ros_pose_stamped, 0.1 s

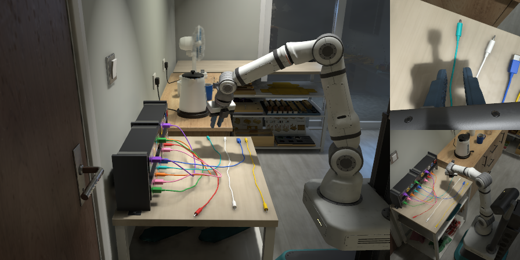R 521 -247 109, 17 -39 -90, -92 -39 0, 22. Base. Camera 637 1154 624, -2 -93 -36, -100 2 -1
pose: {position: {x: 0.5212, y: -0.2467, z: 0.1093}, orientation: {x: 0.813, y: -0.539, z: 0.183, w: 0.121}}
gripper: {position: 0.0217}
base: {forward: 0.0000, left: 0.0000, turn_left: 0.000}

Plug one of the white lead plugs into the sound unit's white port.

pose: {position: {x: 0.4959, y: -0.2784, z: 0.0839}, orientation: {x: 0.764, y: -0.602, z: 0.182, w: 0.147}}
